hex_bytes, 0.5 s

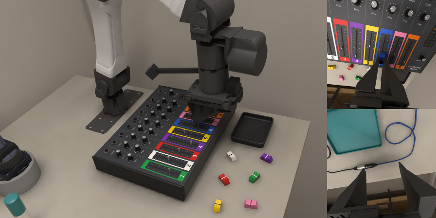R -193 385 35, 0 100 4, 47 -4 88, 75. L 19 440 557, 1 100 1, 49 -1 87, 10. Camera 512, -8 59 80, 99 13 0

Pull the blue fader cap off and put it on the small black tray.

80080080080080080000080180569A7FF80C800FEE
